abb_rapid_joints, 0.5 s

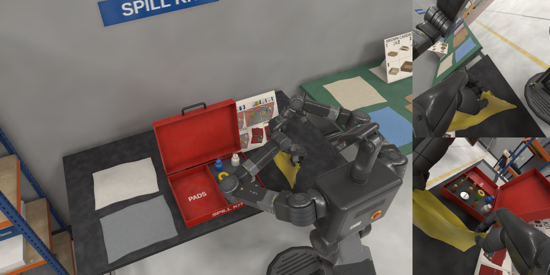R joints 79 24 -71 73 100 -72 -42, 530 -32 181, 0 0 -100, 6 100 0, 3, tips 15 36 123, 24 51 126, 6 57 123, -10 43 56, -22 42 51. L joints 66 28 -63 117 83 -75 -12, 334 -19 183, 0 0 -100, 5 100 0, 4, tips 16 -35 124, 23 -60 124, 8 -49 126, -10 -42 56, -22 -42 51. Torso joints 328. Base. Camera -475 782 1484, 65 -27 -71, -43 -90 -5
T_ROB_R: MoveAbsJ [79.1,24.0,-71.4,73.4,99.7,-71.6,-42.4], vmax, fine, tool0;
T_ROB_R: g_MoveTo 3.0;
T_ROB_R: Set_thumb [15.3,36.2,123.2];
T_ROB_R: Set_index [23.8,50.9,125.7];
T_ROB_R: Set_middle [6.2,57.5,123.5];
T_ROB_R: Set_ring [-9.7,43.2,55.5];
T_ROB_R: Set_little [-22.0,41.7,51.0];
T_ROB_L: MoveAbsJ [65.9,28.0,-63.3,117.0,82.9,-75.5,-11.7], vmax, fine, tool0;
T_ROB_L: g_MoveTo 4.4;
T_ROB_L: Set_thumb [16.4,-35.3,124.0];
T_ROB_L: Set_index [23.2,-60.2,124.0];
T_ROB_L: Set_middle [8.2,-49.2,126.2];
T_ROB_L: Set_ring [-10.1,-42.5,56.0];
T_ROB_L: Set_little [-21.7,-41.6,51.1];
Set_torso [328.2];
Set_base [0.0,0.0,0.0];

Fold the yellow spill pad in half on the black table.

T_ROB_R: MoveAbsJ [79.2,24.0,-71.3,73.3,99.8,-71.8,-42.4], vmax, fine, tool0;
T_ROB_R: g_MoveTo 0.0;
T_ROB_R: Set_thumb [17.2,50.4,118.3];
T_ROB_R: Set_index [20.6,39.5,120.8];
T_ROB_R: Set_middle [5.8,54.5,122.0];
T_ROB_R: Set_ring [-9.8,43.5,55.3];
T_ROB_R: Set_little [-21.4,40.9,51.3];
T_ROB_L: MoveAbsJ [66.0,28.1,-63.2,117.0,83.1,-75.6,-11.7], vmax, fine, tool0;
T_ROB_L: g_MoveTo 0.0;
T_ROB_L: Set_thumb [17.2,-52.2,118.0];
T_ROB_L: Set_index [23.1,-57.6,123.3];
T_ROB_L: Set_middle [5.5,-38.3,120.4];
T_ROB_L: Set_ring [-10.6,-42.1,56.4];
T_ROB_L: Set_little [-21.1,-40.9,51.4];
